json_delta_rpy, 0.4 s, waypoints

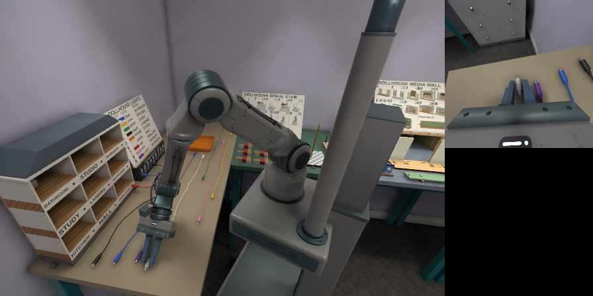R 328 433 817, -18 67 -72, 96 26 0, 16. Base. Camera -57 652 1426, 45 -75 -49, -86 -52 2

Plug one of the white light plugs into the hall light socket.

{"arm": {"position": {"x": 0.3, "y": -0.1, "z": 7.7}, "rotation": {"roll": 0.0, "pitch": 0.0, "yaw": -0.2}, "grip": 0.00}, "base": {"forward": 0.2, "left": 0.0, "turn_left": 0.0}}
